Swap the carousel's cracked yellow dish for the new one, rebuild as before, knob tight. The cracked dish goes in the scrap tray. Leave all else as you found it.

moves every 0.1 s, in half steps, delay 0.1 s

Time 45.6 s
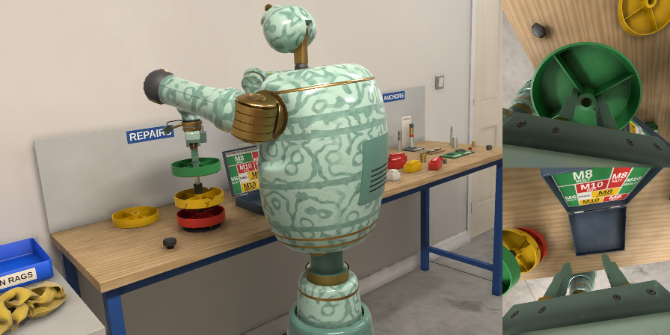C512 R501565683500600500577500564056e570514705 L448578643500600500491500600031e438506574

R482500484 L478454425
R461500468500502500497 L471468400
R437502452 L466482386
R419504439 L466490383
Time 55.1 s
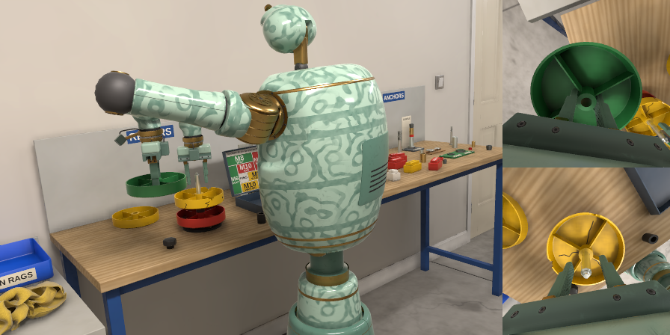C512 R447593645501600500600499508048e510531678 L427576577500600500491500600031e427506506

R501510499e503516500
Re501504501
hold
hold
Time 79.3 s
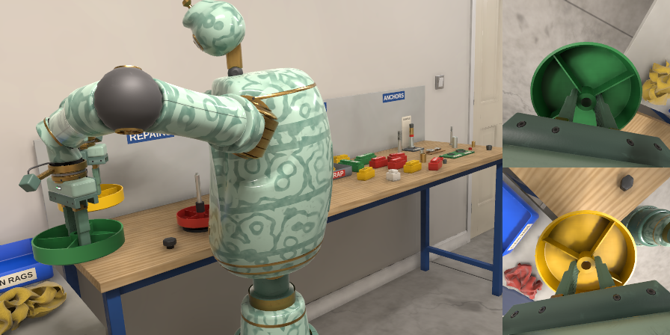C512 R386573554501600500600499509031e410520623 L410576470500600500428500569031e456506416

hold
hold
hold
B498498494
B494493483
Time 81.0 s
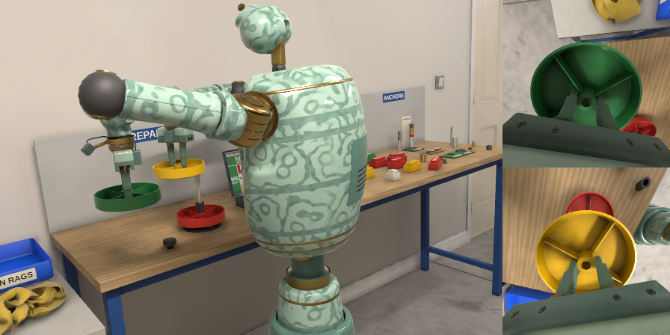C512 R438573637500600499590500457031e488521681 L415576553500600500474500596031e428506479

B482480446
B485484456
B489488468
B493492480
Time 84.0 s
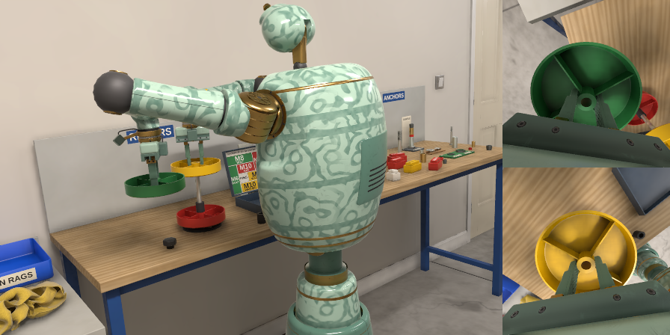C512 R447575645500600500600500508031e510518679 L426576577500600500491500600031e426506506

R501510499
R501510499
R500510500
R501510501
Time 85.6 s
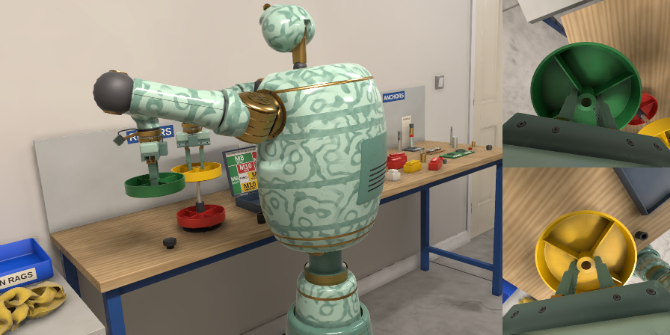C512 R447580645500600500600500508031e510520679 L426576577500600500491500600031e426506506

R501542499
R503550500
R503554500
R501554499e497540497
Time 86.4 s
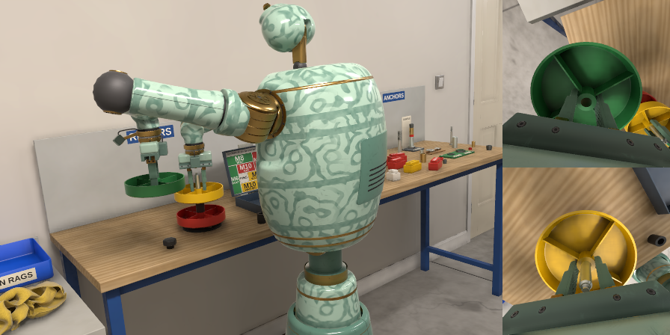C512 R447599645500600500600500508031e509533679 L426576577500600500491500600031e426506506

R501512499
R501504499500500500517
hold
R501498501
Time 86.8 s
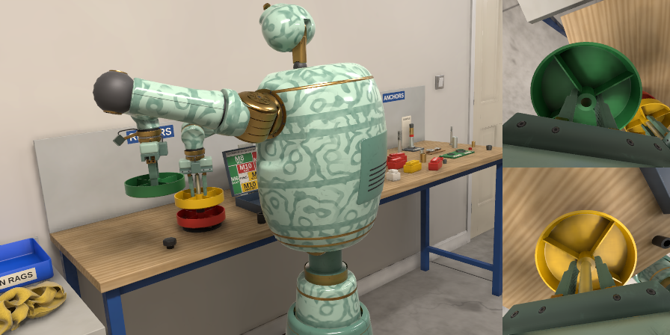C512 R447603645500600500600500508045e509535678 L426576577500600500491500600031e426506506

hold
hold
hold
R501474499
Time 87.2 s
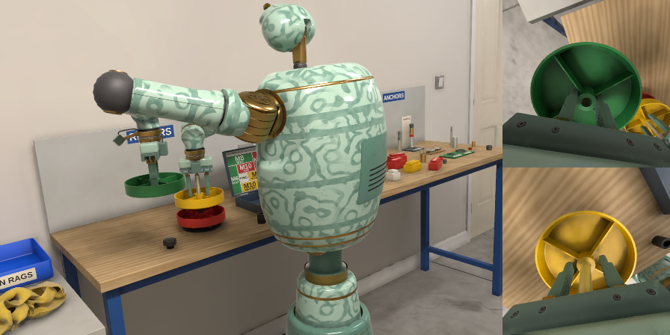C512 R447603645500600500600500508048e509535678 L426576577500600500491500600031e426506506

R501448499
R500422500
R501410499
R503410500
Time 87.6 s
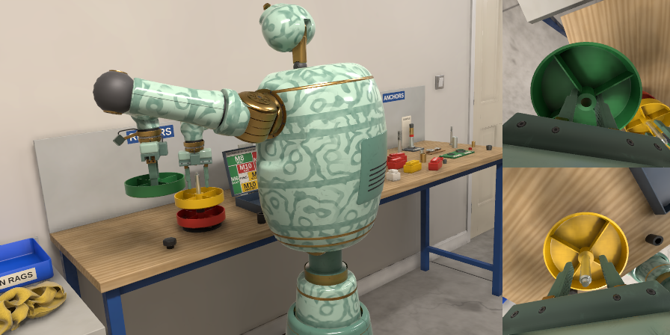C512 R447593645500600500600500508048e509529679 L426576577500600500491500600031e426506506

R510422499500498500500
R531448498500492500500
R558474497501486499500
R585506496501478499500
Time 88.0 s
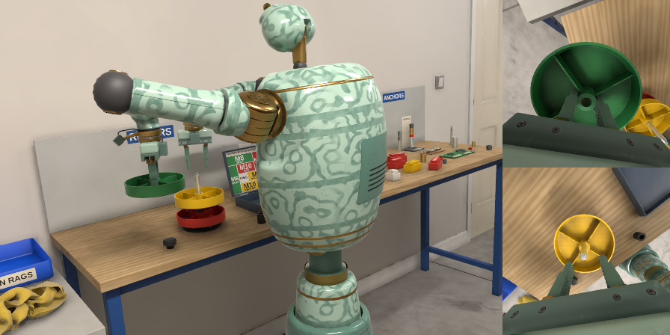C512 R450577645499600500599501511048e512519681 L426576577500600500491500600031e426506506

R603528495500472500500e555520552
R612548496499468499500
R610558494499464499500
R606566493500462497500
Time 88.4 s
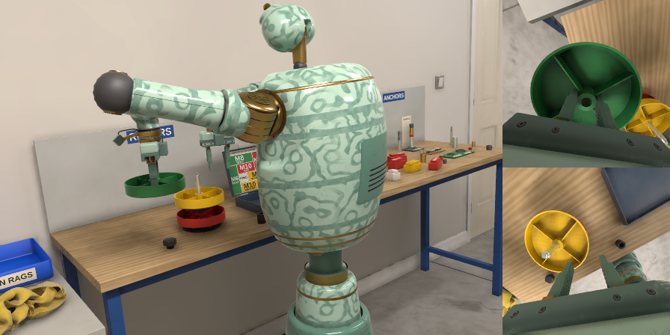C512 R469582643499600500595501530048e523521691 L426576577501600500491500600031e426506506

R603572493500462497500
R595578495499466499500
R584584495499470499500
R560588496500478500500
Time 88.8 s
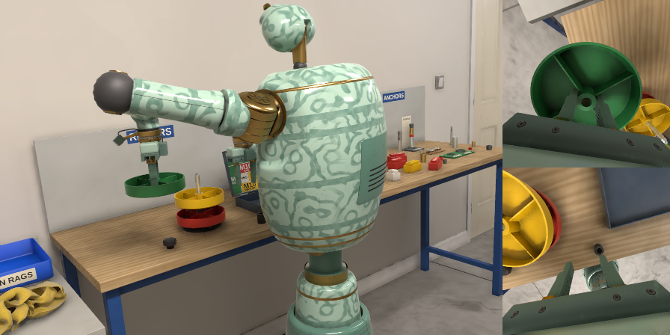C512 R491597642500600500584500554048e534528698 L426576577500600500491500600031e426506506

R534584498500486500500
R514570498
R504552499
R501528499
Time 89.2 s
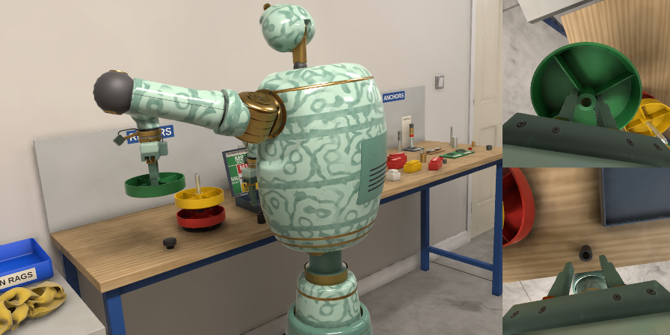C512 R499615641500600500577500563048e537538698 L426576577500600500491500600031e426506506

hold
R500500500500498500500
hold
hold
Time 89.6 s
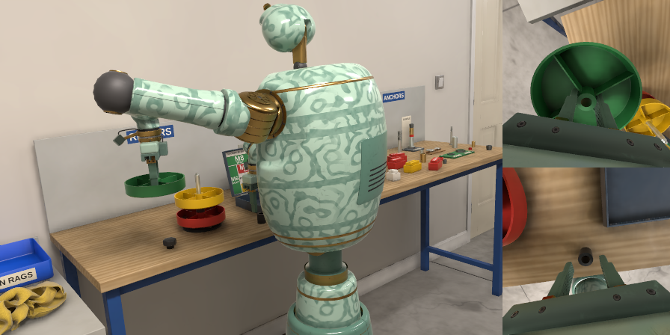C512 R499619641500600500577500564048e536540698 L426576577500600500491500600031e426506506

R499516499
R499532499
R500540500
R500536500
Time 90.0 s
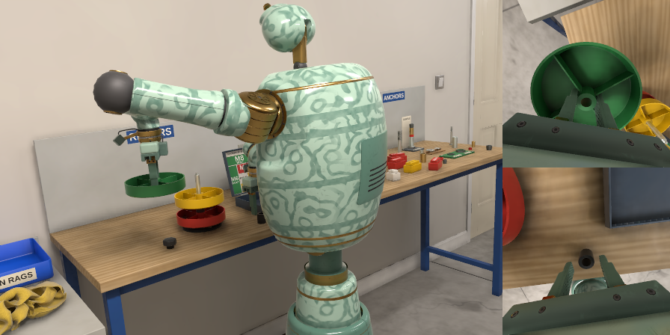C512 R499622641500600500577500564048e536542697 L426576577500600500491500600031e426506506

R500522500
hold
hold
R500498500500500500460
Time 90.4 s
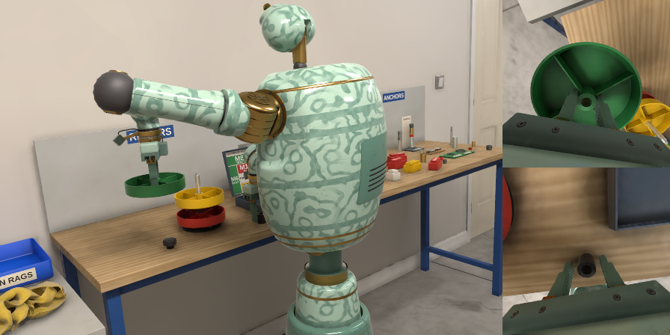C512 R499627641500600500577499564048e536545696 L426576577500600500491500600031e426506506

R500498500500500500460
R500498500500500500471
hold
hold
hold
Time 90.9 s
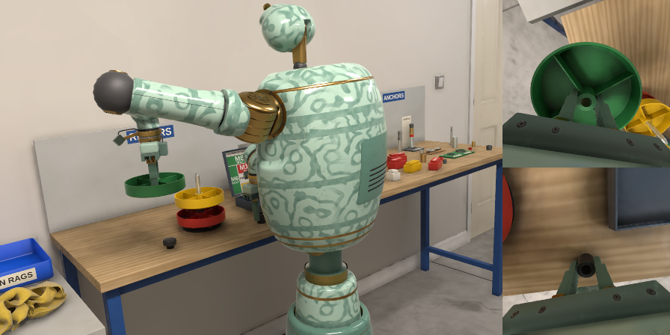C512 R499627641500600500577499564028e536545696 L426576577500600500491500600031e426506506

R501476499
R500450500
R492422500e501460510
R482406501
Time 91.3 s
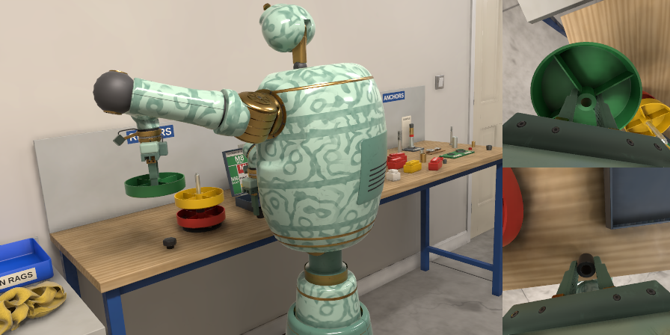C512 R499620641500600500577500564028e536542697 L426576577500600500491500600031e426506506

R463398502
R448398503
R431404503
R419412502500502500500
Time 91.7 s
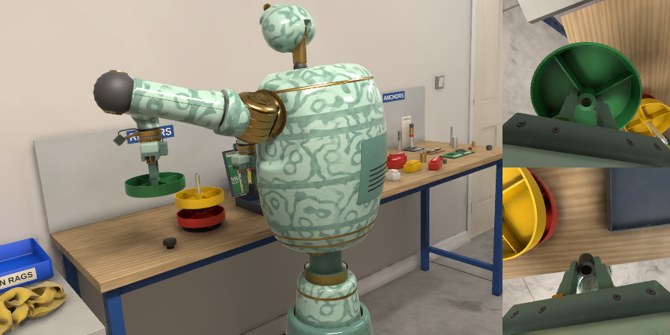C512 R490599642500600500577500564028e533530698 L426576577500600500491500600031e426506506

R411422505
R405432505
R399440505
R397446505
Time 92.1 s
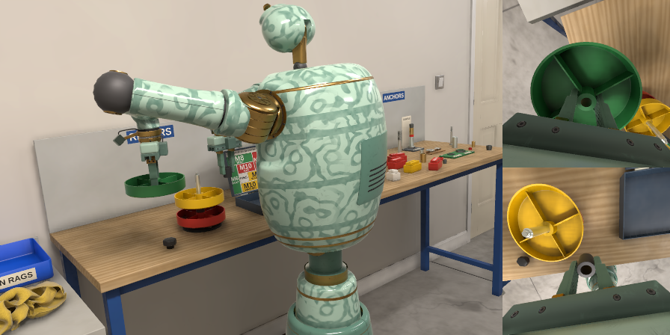C512 R473584643501600500577500563028e524519692 L426576577500600500491500600031e426506506

R401460506
R411476505
R435496504
R460512505
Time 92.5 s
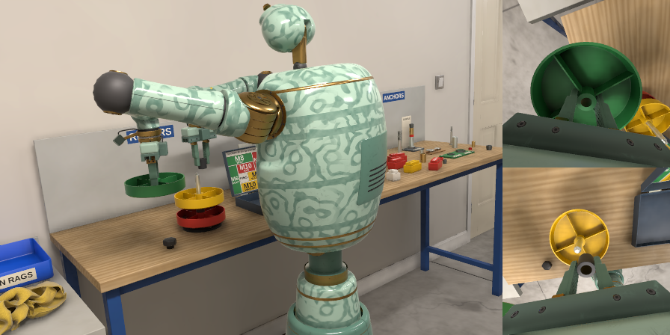C512 R450575644501600499577500563028e513514682 L426576577500600500491500600031e426506506

R483514502
hold
hold
hold
hold
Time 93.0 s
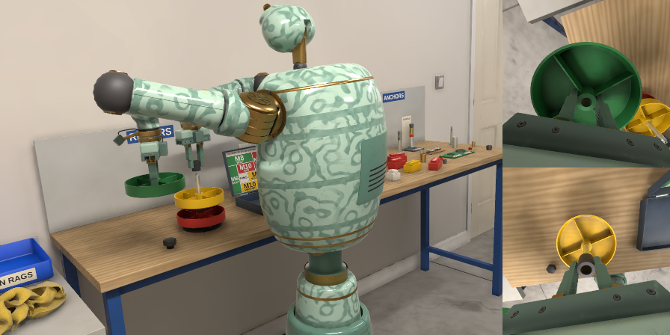C512 R447577645500600500577500563028e510515679 L426576577500600500491500600031e426506506

hold
R503504500
R503508500
R501510499
R500510500
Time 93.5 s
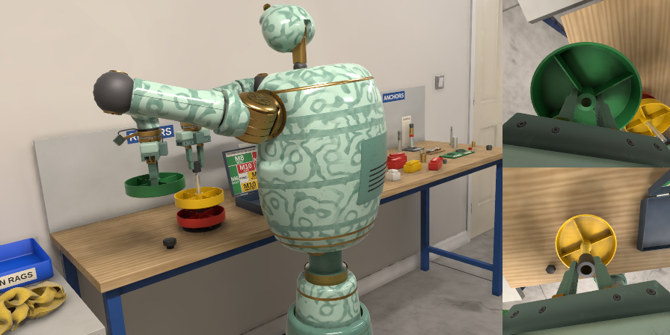C512 R447578645500600500577500563028e510516679 L426576577500600500491500600031e426506506

R500512500
R501512499
R501510499
R503510500
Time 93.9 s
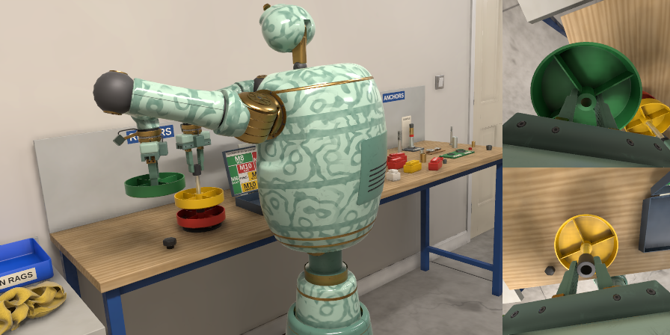C512 R447581645500600500577500563028e510518679 L426576577500600500491500600031e426506506

hold
R501502499
hold
hold
R501520499
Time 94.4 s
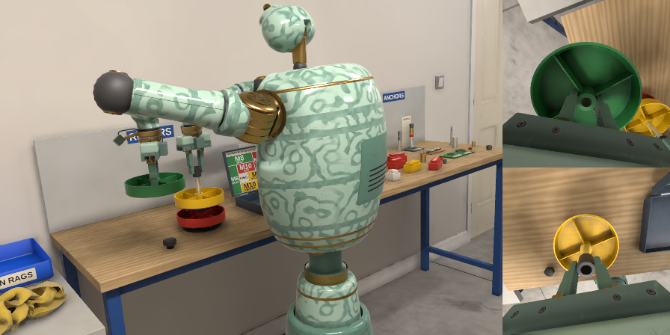C512 R447582645500600500577500563028e510518679 L426576577500600500491500600031e426506506

R501542499
R501556499e499540501
R501556499e497544500
R501546499
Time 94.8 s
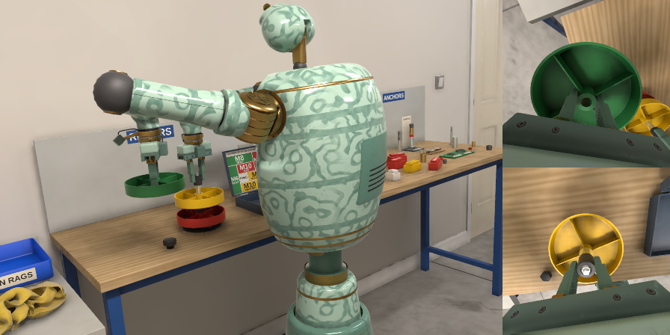C512 R447591645500600500577500563029e509523679 L426576577500600500491500600031e426506506

R501534499
R501518499
R501506499500500500519
hold
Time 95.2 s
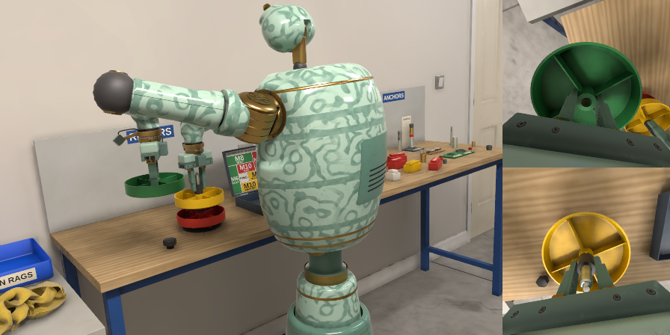C512 R447597645500600500577500563028e509528679 L426576577500600500491500600031e426506506

hold
hold
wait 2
R501476501
R500450500
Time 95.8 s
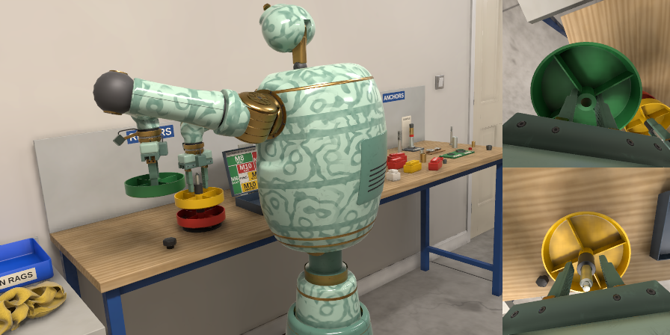C512 R447597645500600500577500563047e509528678 L426576577500600500491500600031e426506506

R500424500
R504412502
R517416509
R532430519 L503498503
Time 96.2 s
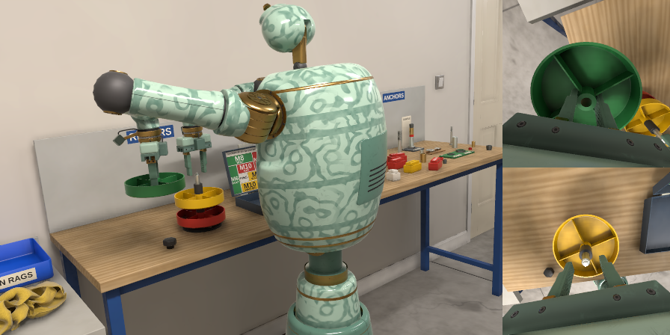C512 R447581645500600500577500563047e510519679 L426576577500600500491500600031e426506506

R557444540 L508496523
R582456554 L516494548
R597470565 L525492576
R602480569 L532490597
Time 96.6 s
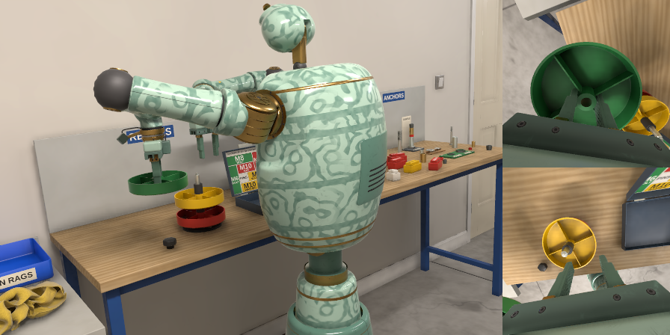C512 R458570652499600500577500563047e521511688 L428576582501600500491500600031e425504511

R604488569 L534490611
R603494568 L535492615
R603498568e615512542 L535492615
R603502568e617516532 L535494615
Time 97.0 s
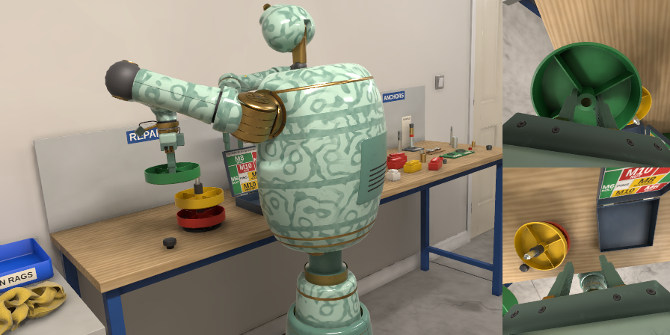C512 R482567668499600500577501563047e544509700 L436575607500600499491501600031e425500535

R599510563 L537496617
R588516557 L538500615
R565520543 L534504608
R543522528 L529510594
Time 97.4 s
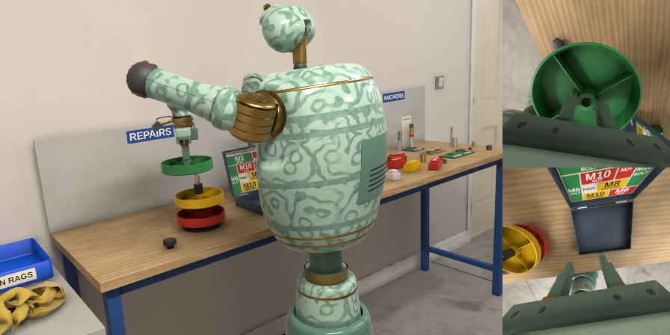C512 R502570680499600500577501563047e568513705 L444575631501600499491501600031e431501559

R521516513 L520516567
L510520540
L504514516
L500504503
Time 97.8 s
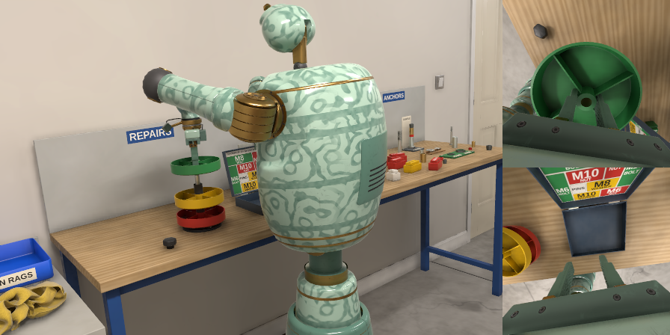C512 R506573683500600500577501563047e575515705 L448579644500600500491500600031e437505574

hold
hold
hold
L501504499
L501508499
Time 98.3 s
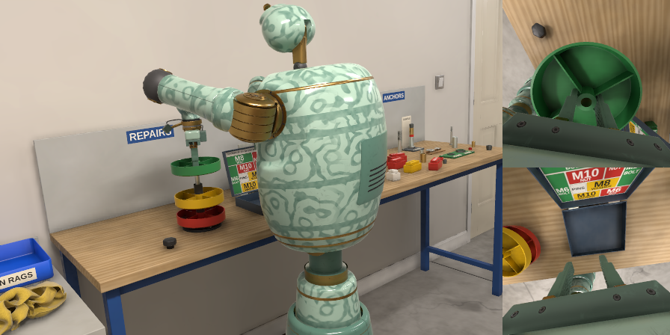C512 R506573683500600500577500563047e574515705 L448579644500600500491500600031e437506574

L501510499
L500510500
L500510500
L501510499
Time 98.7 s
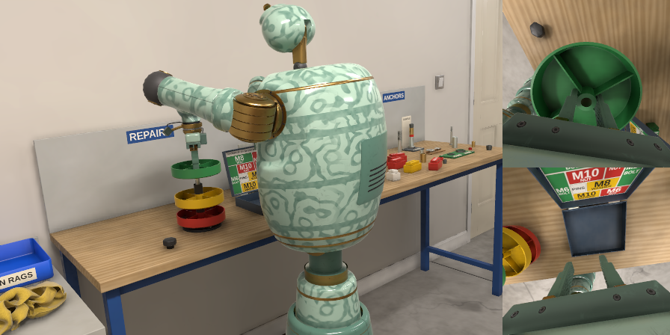C512 R506573683500600500577500563047e574515705 L448582644500600500491500600031e437507575

L501508499
L501508499
L500506500
hold
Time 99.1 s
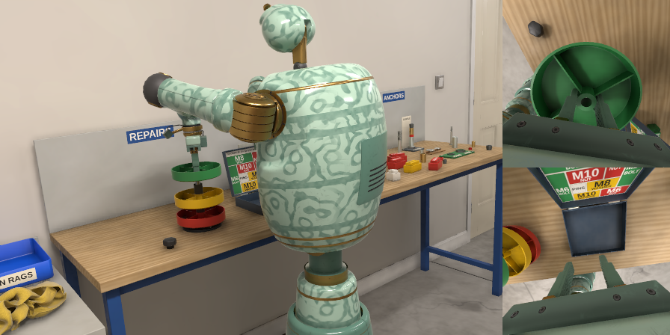C512 R506573683500600500577500563047e574515705 L448584644500600500491500600031e437509575

hold
hold
L500512497
L500526497
L501530499
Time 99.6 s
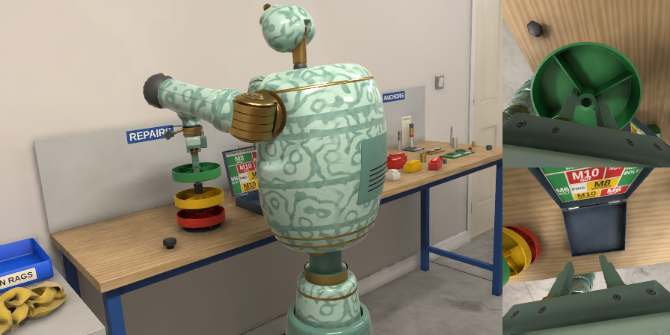C512 R506572683500600500577500563047e574515705 L448585644500600500491500600031e437509575

L500524500
hold
L501502499500500500517
hold
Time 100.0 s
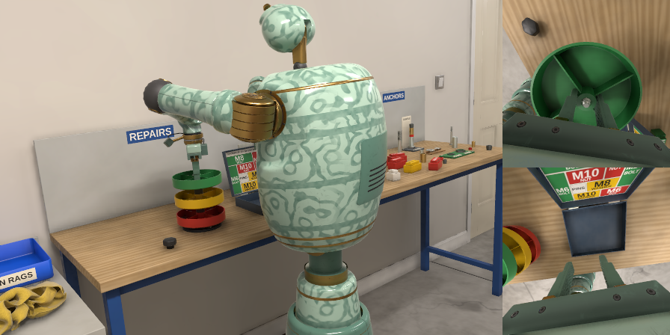C512 R506573683500600500577500563047e574515705 L448590644500600500491500600031e437513576

hold
L500500500
hold
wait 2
L501476499
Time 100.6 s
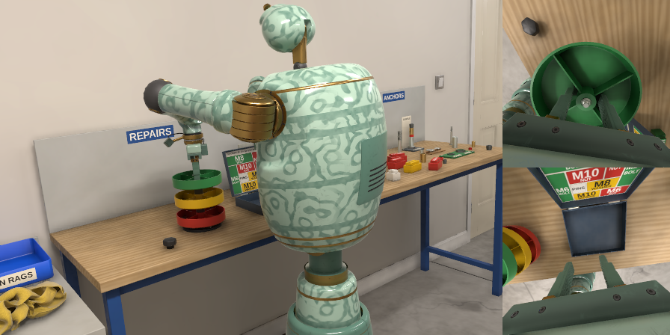C512 R506573683500600500577500563047e574515705 L448590644500600500491500600048e437513576

L500452497
L499434493
L495434483500500500503
L481448454500498500500
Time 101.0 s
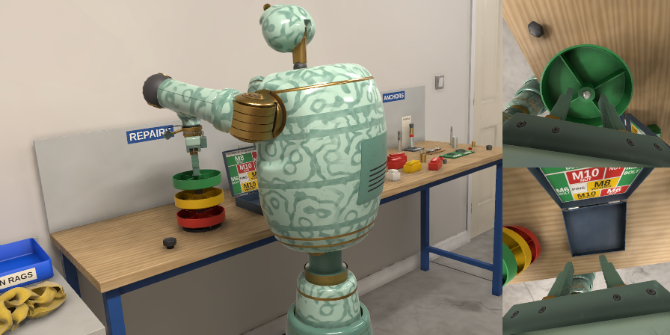C512 R506573683500600500577500563047e574515705 L448584644500600500491500600048e437508574

L469470424500496500500
L461498401499494499500
R500498497 L459520393499494499504
L460542394499494499500
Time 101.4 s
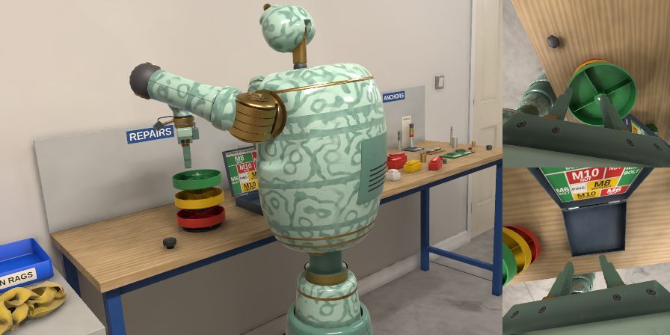C512 R506573683500600500577500563047e574515705 L442575630500600500488500599051e431502560

L463558400500494500500
L465574411499492501500
L469584421497492500500
L476594434499492499500
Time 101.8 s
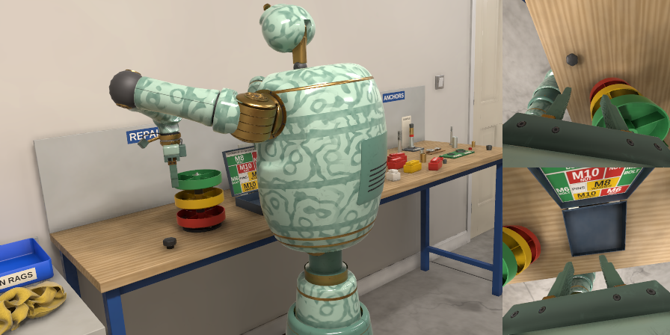C512 R506572683500600500577500563047e574515705 L434585612500600501484499599055e423507541

L481602446500494500503
L485604461500494500500
L491598476
L496578487
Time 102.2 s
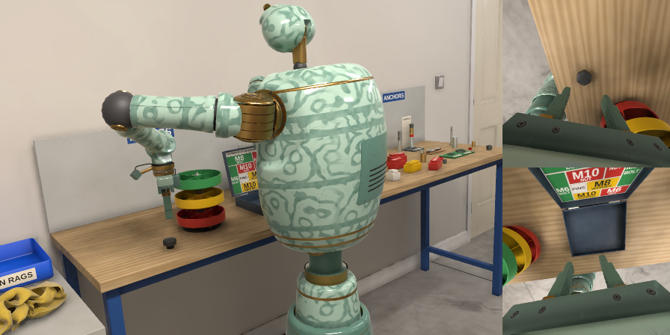C512 R506572682500600500577500563047e574515705 L429608598501600500479500598058e420519534

L500554494501498501500
L501526499
hold
L500498500
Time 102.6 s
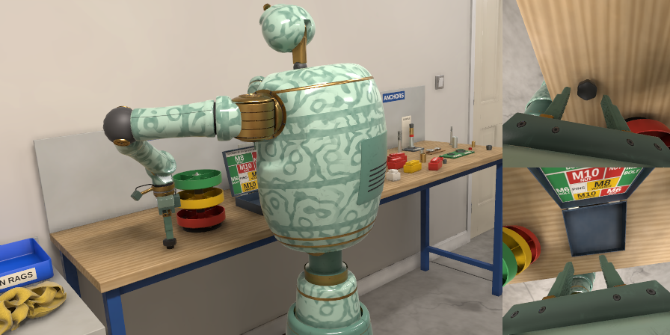C512 R506572683500600500577500563047e574515705 L428621596501600501477500597058e420527535

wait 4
L500498500
hold
hold
L499516501
L499534501
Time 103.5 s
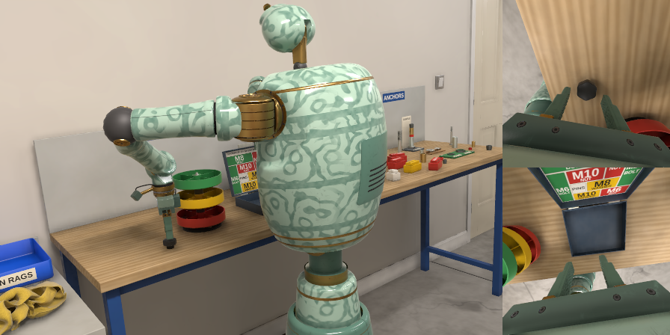C512 R506572682500600500577500563047e574515705 L428621596501600501477499597058e420527534

L499542499
L499538499499500501500
L501522499
L501506499500500500500
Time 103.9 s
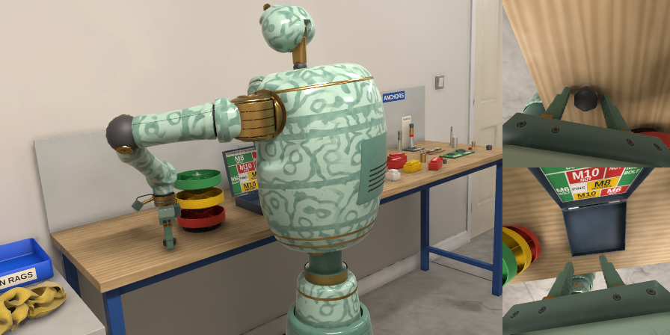C512 R506572682500600500577500563047e574515705 L428629597501600500477500597058e420532537

L501500499
hold
L500500500500500500460
L500498500500500500460
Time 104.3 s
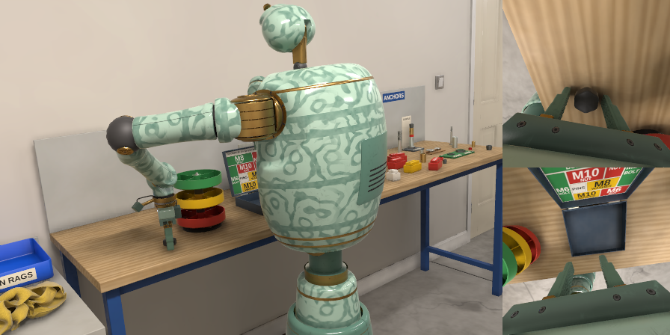C512 R506572682500600500577500563047e574515705 L428629596501600500477500597058e420533537

L500498500500500500460
L500498500500500500490
L501500499500500500490
L501500499500500500490
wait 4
L501474501
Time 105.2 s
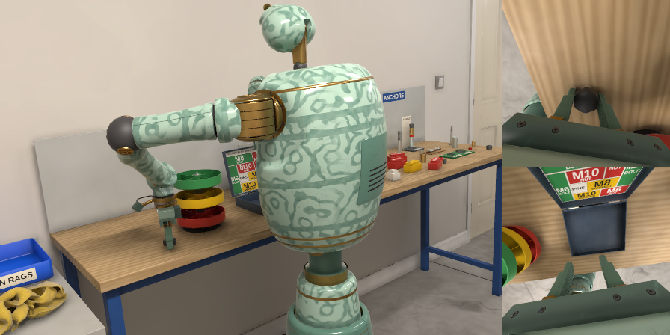C512 R506572683500600500577500563047e574515705 L428629596501600500477500597040e420533537

L503444503
L504414507500498500500
L507394513500496500500
L509382524500496500500
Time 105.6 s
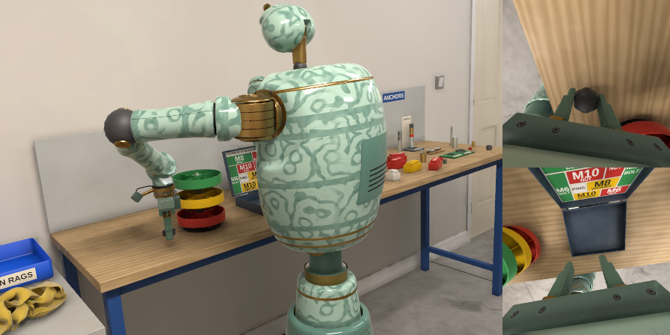C512 R506572683500600500577500563047e574515705 L428619597501600501477500597040e420526535

L515380536499496499500
L523386550499496499500
L528394564499494499500
L534408579500494500500
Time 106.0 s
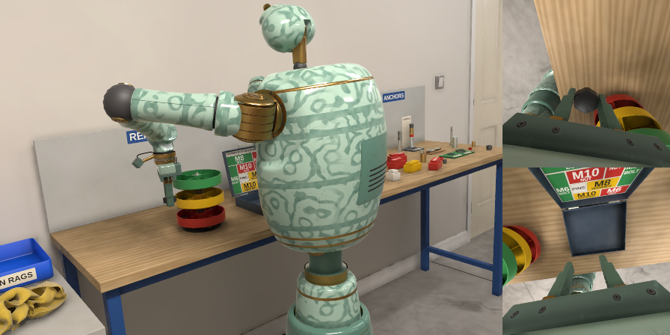C512 R506572682500600500577500563047e574515705 L431594604501600500474500596040e422511537

L536422590500494500500
L541442601500496500500
L546460609500496500500
L544482607501496501500
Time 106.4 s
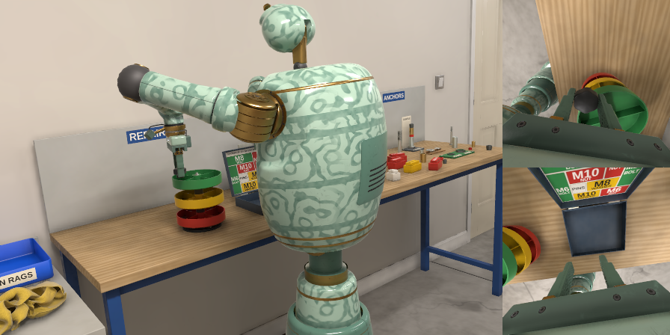C512 R506572682500600500577500563047e574515705 L439578623501600499470501595040e428502554

L539500596
L528518567503498500500
L516528537
L505520514
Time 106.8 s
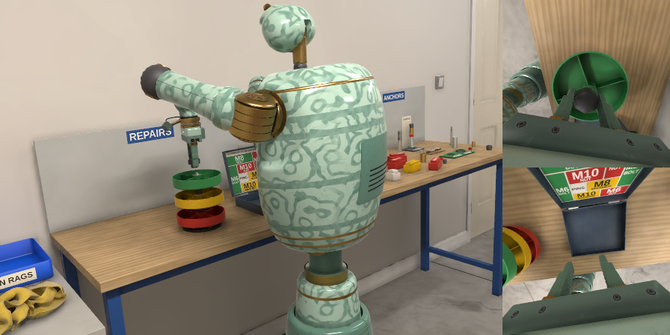C512 R506573683500600500577500563047e574515705 L447577642500600499468501595040e437504573

hold
L500500500
hold
hold
L499504499
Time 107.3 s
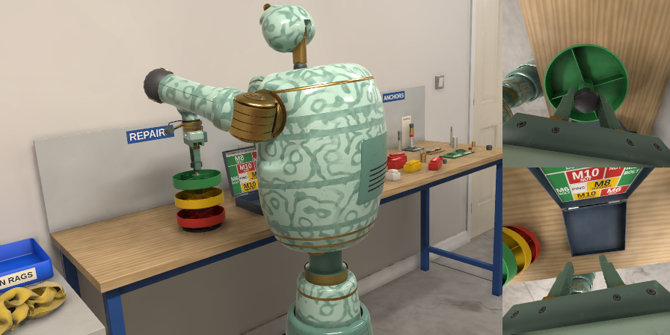C512 R506572683500600500577500563047e574515705 L448580644500600500467500595040e438506575

L497510497
L499512499
L499510499
L500504500
